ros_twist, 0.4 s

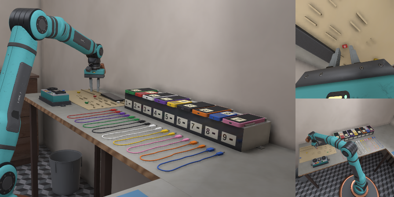R 502 639 47, 3 5 -100, -96 28 -2, 28. Camera 289 -1100 360, 29 94 -20, 96 -29 5

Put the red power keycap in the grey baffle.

twist: {linear: {x: 0.002, y: 0.002, z: -0.013}, angular: {x: -0.06, y: 0.03, z: 0.02}}
gripper: {position: 0.028}
